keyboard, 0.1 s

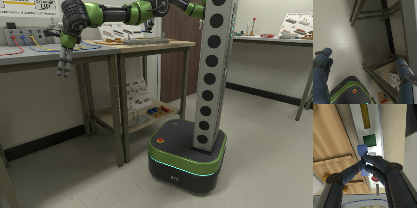R -62 27 1385, -17 98 3, 53 12 -84, 0, tips 0 -7 145, 12 7 146, -12 6 147. L -382 151 781, -42 90 15, -35 -31 88, 126, tips 0 75 145, 12 -74 147, -12 -74 147. Base. Camera 974, 0 39 92, 100 -1 0

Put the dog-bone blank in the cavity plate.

R> a3 f10 s5 q1 l1
